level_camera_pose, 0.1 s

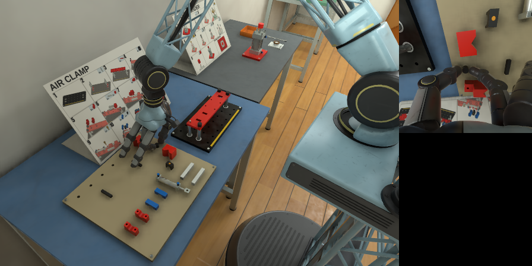R -119 661 650, 0 100 0, -64 0 -77, 15, tips 0 -20 176, 30 125 157, 0 18 179, -30 124 157. Camera 1547, 3 68 73, 100 -5 0
R470665413500600500436500423015t500500500i500500500m500500500r500500500

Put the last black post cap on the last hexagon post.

R470665413500600500436500423000t500504500m500496500
